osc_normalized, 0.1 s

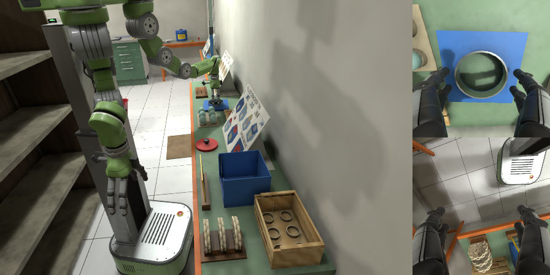R 236 -442 188, 0 0 -100, 0 100 0, 126, tips 18 -74 147, 18 74 147, -18 74 147, -18 -74 147. L 327 651 53, 0 -1 -100, -18 98 0, 116, tips 18 67 147, 18 -66 148, -18 -66 148, -18 66 148. Base. Camera 602 -941 699, -19 84 -51, 98 19 -6

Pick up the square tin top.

[0.000, 0.000, 0.000, 0.000, 0.000, 0.000, -1.00, 0.000, 0.000, 0.000, 0.000, 0.000, 0.000, 0.000, 0.000, 0.000, 0.000, 0.000, 0.000, 0.000, 0.000, -0.036, 0.000, 0.000, 0.000, -0.69, 0.000, 0.000, 0.000, 0.000, 0.000, 0.000, 0.000, 0.000, 0.000, 0.000, 0.000, 0.000, 0.000, 0.000, 0.000]
